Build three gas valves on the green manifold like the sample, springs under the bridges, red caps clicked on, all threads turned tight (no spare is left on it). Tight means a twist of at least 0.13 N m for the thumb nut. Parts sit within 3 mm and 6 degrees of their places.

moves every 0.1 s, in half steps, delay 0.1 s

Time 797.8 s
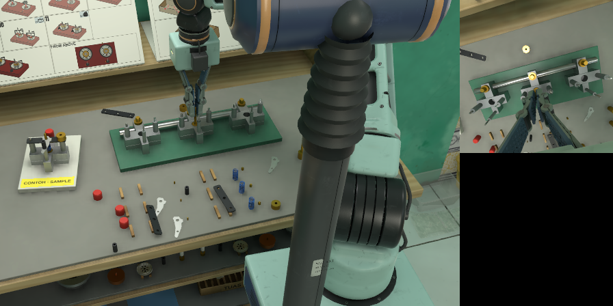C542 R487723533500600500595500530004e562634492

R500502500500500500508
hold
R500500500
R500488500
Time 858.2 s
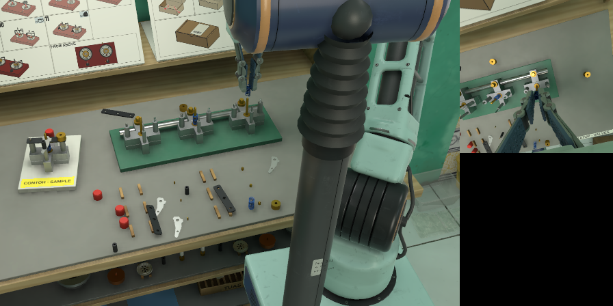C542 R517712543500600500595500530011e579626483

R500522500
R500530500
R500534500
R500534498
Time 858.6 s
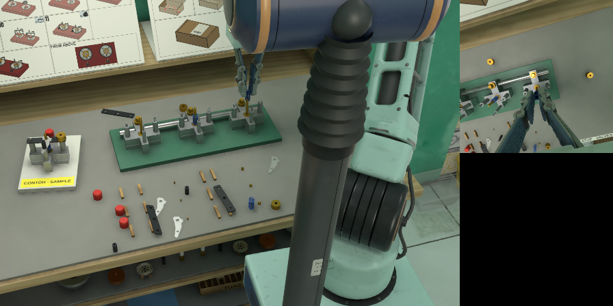C542 R517718543500600500595500530011e579628484

R500534500
R500532500
R500524500e503514509
R500516500
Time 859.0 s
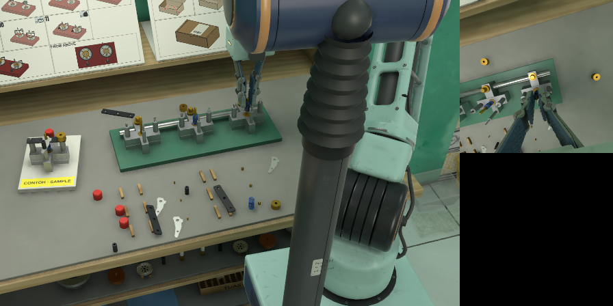C542 R517725543500600500595500530011e579631486

hold
hold
hold
R500500500500500500507
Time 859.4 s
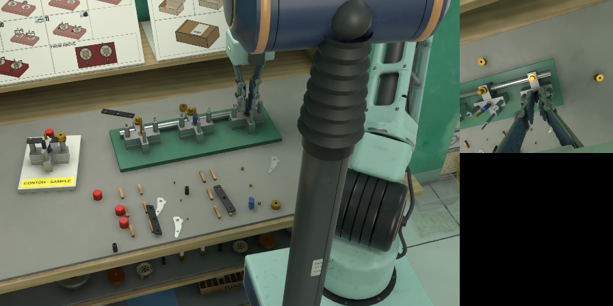C542 R517726543500600500595500530011e579631487

hold
hold
hold
R500486500
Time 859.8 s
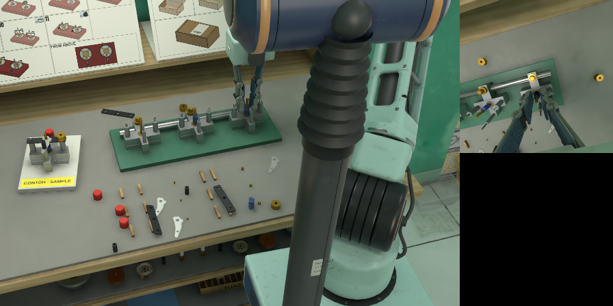C542 R517726543500600500595500530018e579631487

R500460500
R502434490500500500505
R502420476e505462468
R501434449e515456460
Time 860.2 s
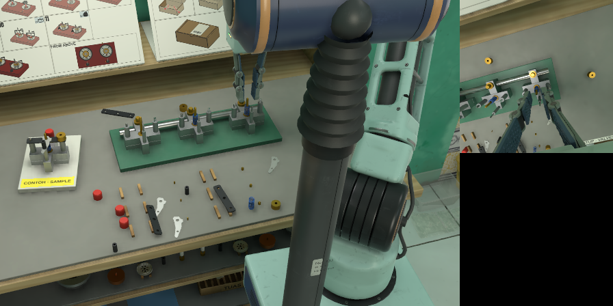C542 R517713541500600500595500530023e580625482

R502472417e521454451
R501502399e523456447
R502518393e521460449
R503528399e516466456
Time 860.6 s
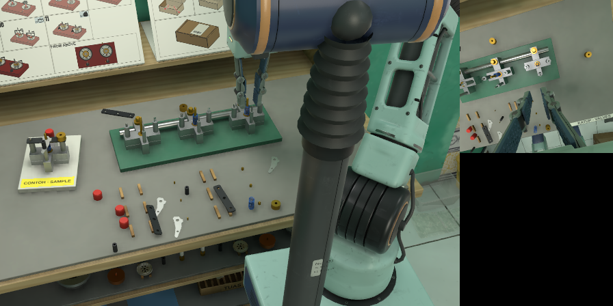C542 R517711521500600501595500530023e584615470

R501536397498500500500e511472459
R501540399e506474463
R502540403e502478466
R502544403e497480471
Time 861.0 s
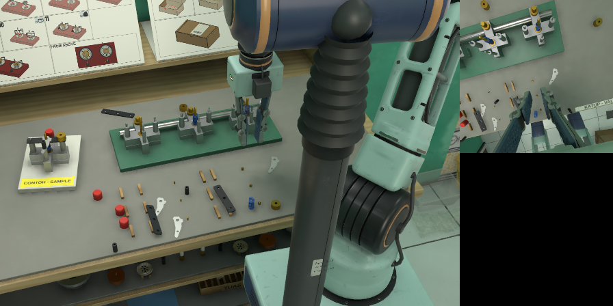C542 R518720498500600501595500530023e586608461

R501546401e490480476
R500544417e487484484
R503540436e485490493
R503528460e488496500
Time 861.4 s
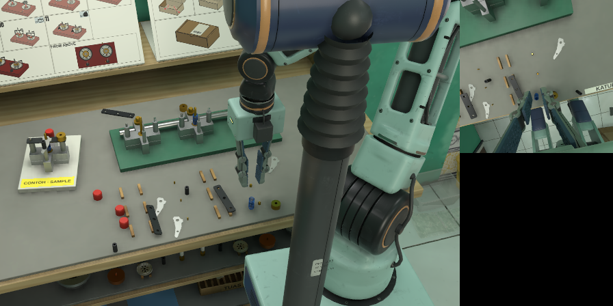C542 R518730480500600501595500530023e582604457

R501516484e493502505
R498506498e499504506
hold
R500500500
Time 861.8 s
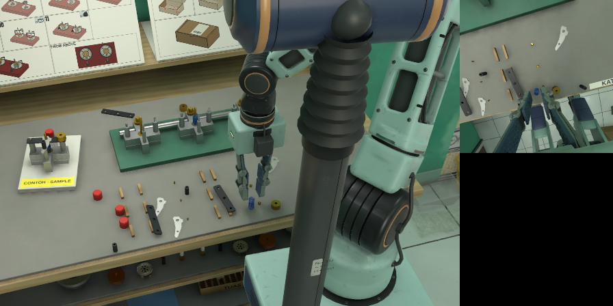C542 R518732478500600500595500530023e581604457

hold
hold
R500512500
R500522500
R498522500
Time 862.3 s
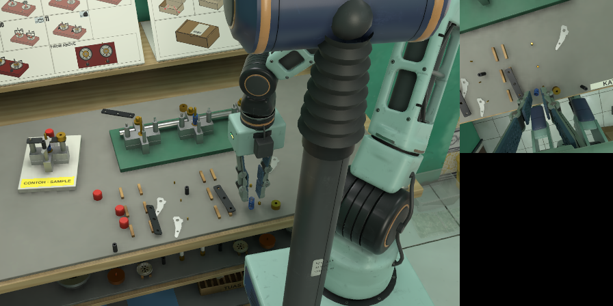C542 R518734478500600500595500530023e580605459

R498516500
R500510500
hold
hold
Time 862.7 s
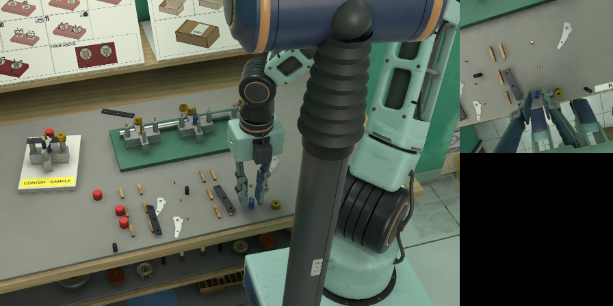C542 R518737478500600500595500530023e579606461

R500500500500500500486
hold
hold
hold
hold
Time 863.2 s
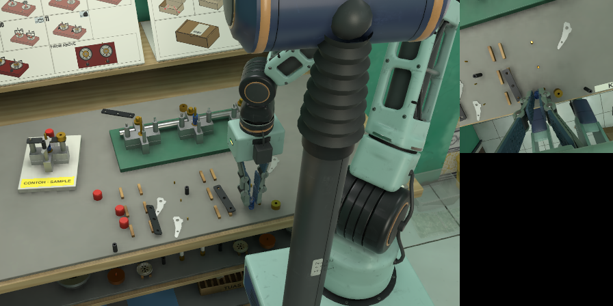C542 R518737478500600500595500530012e579606461

hold
R498496500500500500497
R495478503500500500497
R486460512500500500497
R460452530500500500497e497504506
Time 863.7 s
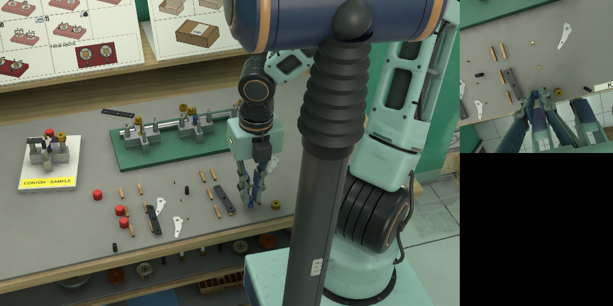C542 R517733478500600500595500530012e580605459

R435452550e480516533
R423458560e464520547
R418462563e455524551
R419468561e451528550
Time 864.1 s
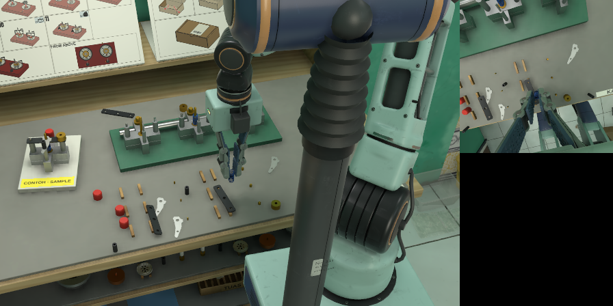C542 R503723490500600500595500530012e573609468

R419470561e447530548
R416470563e442532545
R418474563e438534542
R418476563e435536538
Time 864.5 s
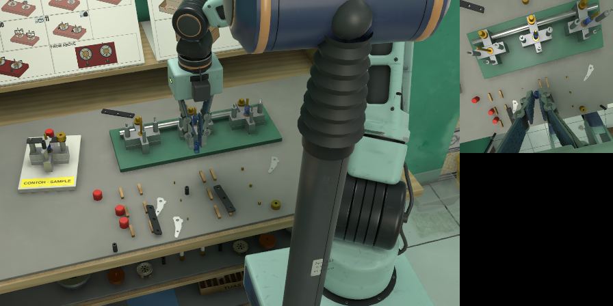C542 R485716503500600499595500530012e560616478

R416476565e429540537
R414480564e423544534
R418484563e422546527
R434496552e434542519
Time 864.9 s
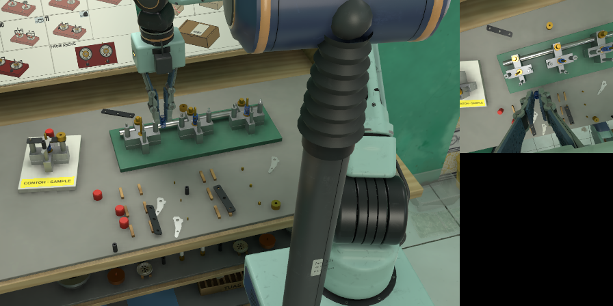C542 R466711517500600499595500530012e543627486

R453504539e451534512
R476508520
R491506507
hold
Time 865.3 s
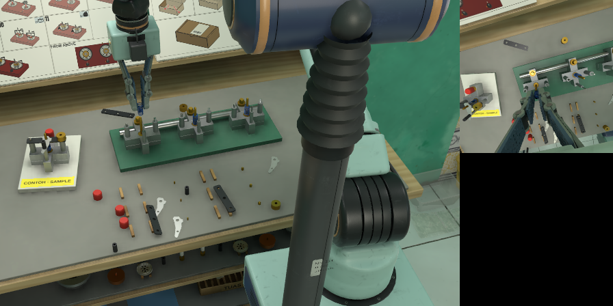C542 R457712524500600499595500530012e536632488

hold
R502500500
hold
hold
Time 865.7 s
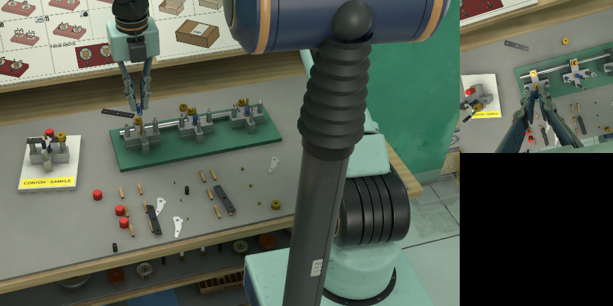C542 R457712524500600500595500530012e536632488

R500504500
R500510500
R500520500
R500530500
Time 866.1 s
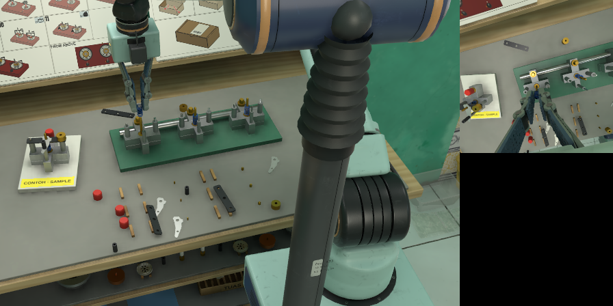C542 R457714524500600500595500530012e536632488

R500534500
R500532498
R500532500
R500532500
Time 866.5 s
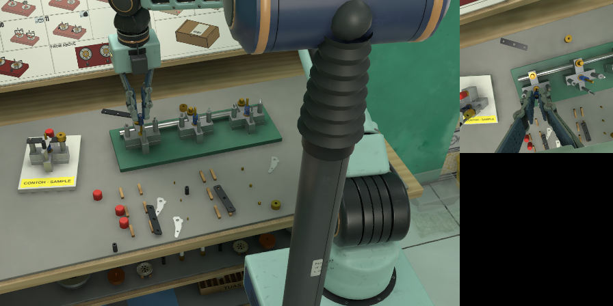C542 R457720524500600500595500530012e536634489

R500526500
R500516500
R500508500
hold
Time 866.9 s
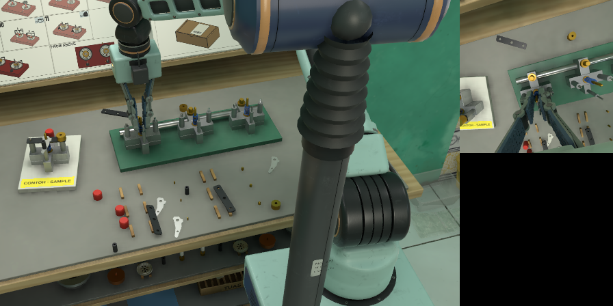C542 R457726524500600500595500530012e536636490

hold
R500502500500500500506
hold
hold
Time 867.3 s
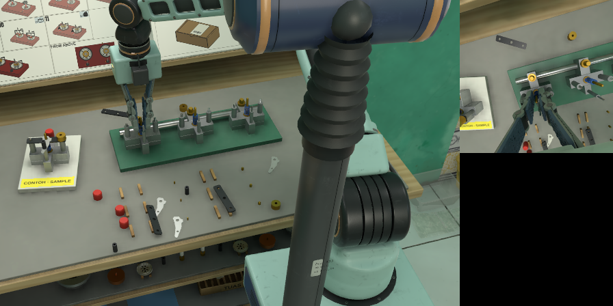C542 R457726524500600500595500530018e536636490

hold
R500484500e504498501
R500456500e505490497
R495430507502504500540
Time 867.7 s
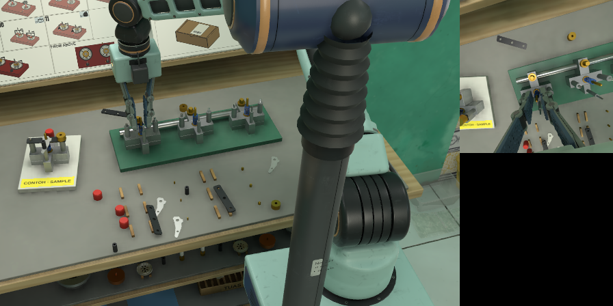C542 R457724524500600500595500530018e536636490

R486416520508512501540
R475436538514520502540
R464484559522530504540
R455534572526538502540e450526498
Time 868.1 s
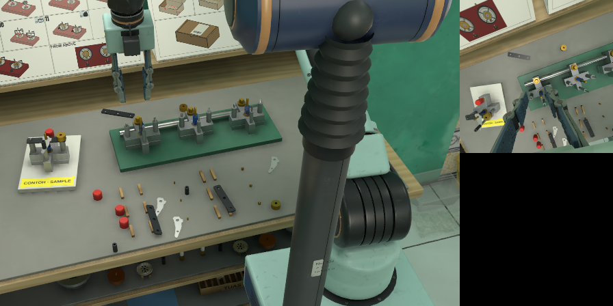C542 R452710533499599511599500515055e531631486

R453562573528538503538e439542502
R455578572528536501500e431554500
R458586566529534499500
R466584555523528498500
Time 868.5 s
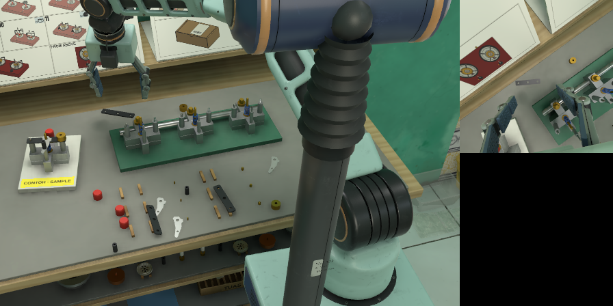C542 R444723546503596527600499490093e520639486

R477570539516520499500
R488550522510512500500
R494528509
R498510502
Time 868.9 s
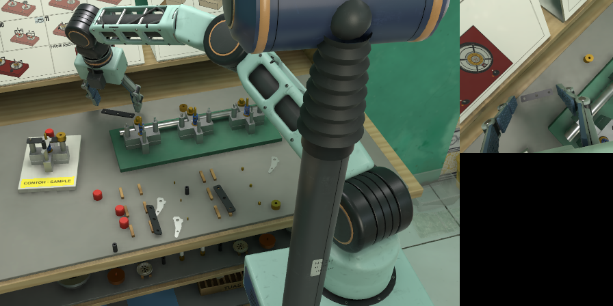C542 R439736553509593536597500477093e507653485

hold
hold
R502500500502500500500
hold
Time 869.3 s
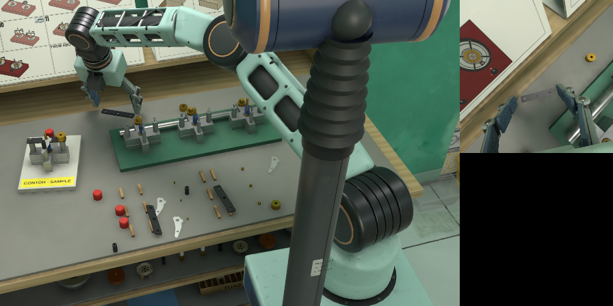C542 R439736553508593536597500477093e508652485

hold
hold
R498508502
R498518502
R498522502
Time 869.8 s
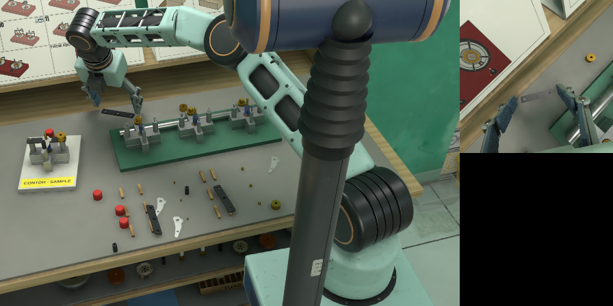C542 R439737554508593537597500477093e507653485

R500518500500498500484
hold
hold
hold
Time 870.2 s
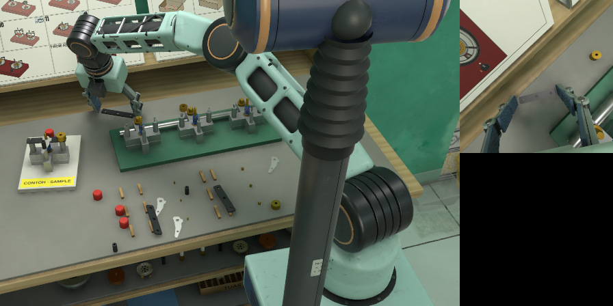C542 R439740554508593537598500478082e507654485

hold
hold
R500500500500500500494
R503482496500498500500
